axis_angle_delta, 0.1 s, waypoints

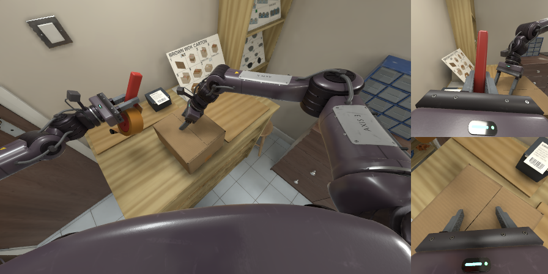R 563 56 950, 9 56 -82, 99 -15 0, 75. L 556 220 1109, 63 -77 -5, -77 -62 -18, 22. Base. Head -6 56. Camera 125 -5 1452, 55 -6 -83, -10 -99 0

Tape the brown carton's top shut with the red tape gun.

right position: 0.0 -0.2 -0.7; rotation: -0.99 0.07 0.09 0.7; gripper: 7.5
left position: -3.9 -3.7 5.0; rotation: -0.89 -0.41 -0.18 12.5; gripper: 0.0
base: 0.0 0.1 0.0
head: -1.1 -0.3
